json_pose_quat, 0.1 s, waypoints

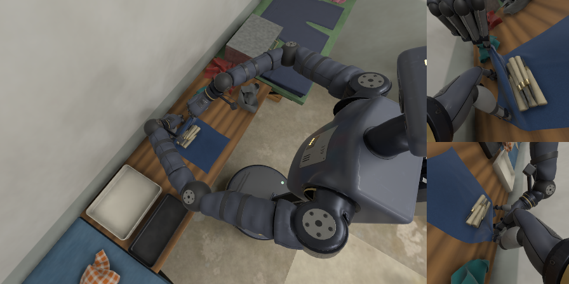R 585 -26 94, 41 -6 -91, 14 99 0, 0, tips 15 40 124, 16 55 125, 6 45 63, -10 43 56, -22 42 51. L 629 61 16, 0 0 -100, -8 100 0, 96, tips 15 9 124, 24 -102 125, 7 -102 125, -10 -40 66, -21 -39 60. Base. Camera 311 347 876, 14 -35 -92, -85 -52 7
{"right": {"position": [0.585, -0.026, 0.094], "rotation": [0.214, 0.070, 0.974, -0.017], "gripper": 0.000, "thumb": [0.015, 0.040, 0.124], "index": [0.016, 0.055, 0.125], "middle": [0.006, 0.045, 0.063], "ring": [-0.010, 0.043, 0.056], "little": [-0.022, 0.042, 0.051]}, "left": {"position": [0.629, 0.061, 0.016], "rotation": [0.000, -0.042, 0.999, -0.001], "gripper": 0.096, "thumb": [0.015, 0.009, 0.124], "index": [0.024, -0.102, 0.125], "middle": [0.007, -0.102, 0.125], "ring": [-0.010, -0.040, 0.066], "little": [-0.021, -0.039, 0.060]}, "base": [0.000, 0.000, 0.000]}

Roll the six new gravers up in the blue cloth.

{"right": {"position": [0.585, -0.027, 0.094], "rotation": [0.207, 0.070, 0.976, -0.015], "thumb": [0.016, 0.047, 0.121], "index": [0.017, 0.048, 0.122], "little": [-0.021, 0.041, 0.052]}, "left": {"position": [0.629, 0.061, 0.017], "middle": [0.006, -0.102, 0.125], "ring": [-0.010, -0.041, 0.065], "little": [-0.022, -0.039, 0.059]}}
